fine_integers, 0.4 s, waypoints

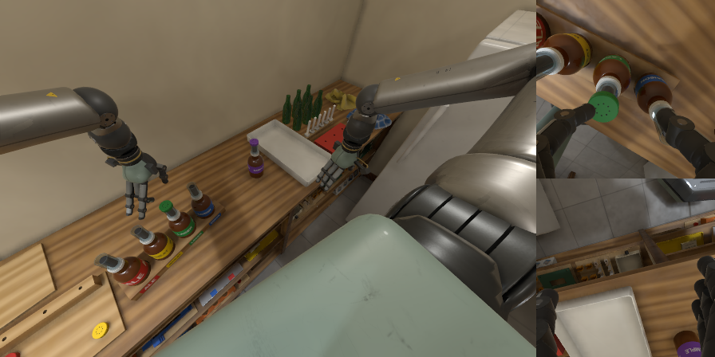R 360 -503 1097, 0 -1 -100, 0 100 -1, 126, tips 0 -75 145, 23 74 147, 0 74 147, -23 74 147. L 606 90 1149, 0 0 -100, 70 -72 0, 58, tips 0 39 145, 23 -100 132, 0 -37 146, -23 -103 129. Base. Camera 119 -42 1656, 52 -32 -79, -52 -85 0
36032,-50288,109696,-9,-31399,159,12610,0,-7531,14509,2303,7364,14673,0,7364,14673,-2303,7364,14674,60641,9044,114855,-29094,-11800,-73,5817,0,3920,14495,2303,-9997,13158,0,-3667,14629,-2303,-10261,12922,0,0,0

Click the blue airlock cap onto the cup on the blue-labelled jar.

36044,-50292,109687,-11,-31401,176,12610,0,-7528,14510,2303,7360,14675,0,7360,14675,-2303,7360,14675,57228,18394,114877,-28576,-12953,49,5438,0,3742,14555,2303,-10335,12812,0,-3540,14679,-2303,-10164,12970,0,-17,-3
